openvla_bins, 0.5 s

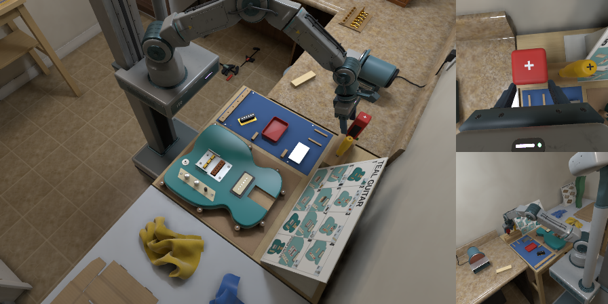R 441 -103 1022, 32 66 68, -58 70 -41, 66. Base. Camera 988, 1 -49 -87

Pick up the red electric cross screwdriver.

146 138 118 133 121 132 154 128 128 128
